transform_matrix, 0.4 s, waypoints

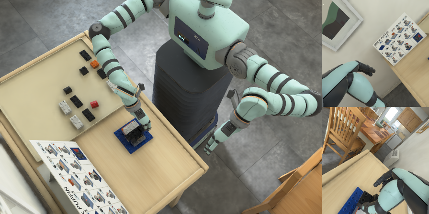R 439 97 954, -7 0 -100, 12 99 0, 28, tips 12 11 104, 12 67 106, 6 36 62. L 399 395 1253, 0 0 -100, -100 0 0, 81, tips 13 10 103, 18 -89 104, 3 -90 105. Base. Camera 876 514 2324, -36 -28 -89, -72 69 7
right matrix: -0.991 0.117 -0.068 0.439 0.117 0.993 0.004 0.097 0.068 -0.004 -0.998 0.954; gripper: 0.028; thumb: 0.012 0.011 0.104; index: 0.012 0.067 0.106; middle: 0.006 0.036 0.062
left matrix: -0.001 -1.000 0.000 0.399 -1.000 0.001 -0.003 0.395 0.003 0.000 -1.000 1.253; gripper: 0.081; thumb: 0.013 0.010 0.103; index: 0.018 -0.089 0.104; middle: 0.003 -0.090 0.105
base: 0.000 0.000 0.000

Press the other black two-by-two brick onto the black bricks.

right matrix: -0.991 0.117 -0.068 0.443 0.117 0.993 0.004 0.101 0.068 -0.004 -0.998 0.954; index: 0.012 0.068 0.106; middle: 0.006 0.036 0.063
left matrix: -0.001 -1.000 -0.001 0.398 -1.000 0.001 0.000 0.395 0.000 0.001 -1.000 1.253
base: 0.000 0.000 -0.001
